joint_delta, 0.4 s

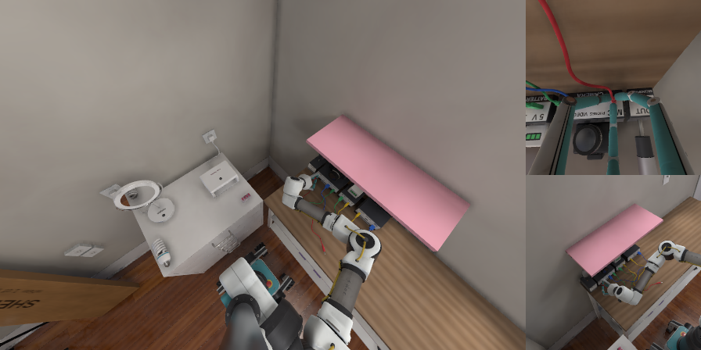R joints 91 -5 -113 90 35 -84 58, 679 204 800, 75 -5 -66, 41 81 41, 8, tips 0 -9 199, 9 4 200, -12 7 200. Torso joints 254. Base. Camera 128 47 1759, 30 35 -89, 76 -65 0

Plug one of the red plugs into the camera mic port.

R493501511490496499521492t500502499i492499498m501500500 B500500500
